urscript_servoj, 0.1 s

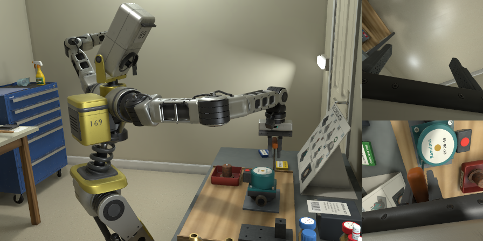R joints 112 73 -112 85 -84 89 146, 434 -468 175, 0 0 -100, -70 71 0, 17. L joints 12 131 0 93 132 -100 3, 311 448 404, 0 0 -100, 0 100 0, 110. Torso joints 400. Base. Camera -445 -1285 615, 51 82 -25, 85 -53 -4
servoj([1.9460, 1.2820, -1.9514, 1.4899, -1.4627, 1.5608, 2.5516]) # right
rq_move(215) # right
servoj([0.2077, 2.2894, 0.0047, 1.6279, 2.2979, -1.7442, 0.0500]) # left
rq_move(0) # left
set_torso([0.400])
set_base([0.000, 0.000, 0.0000])

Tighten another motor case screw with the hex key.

servoj([1.9219, 1.2845, -1.9194, 1.4912, -1.4716, 1.5695, 2.1002]) # right
rq_move(254) # right
set_base([0.000, 0.000, 0.0005])
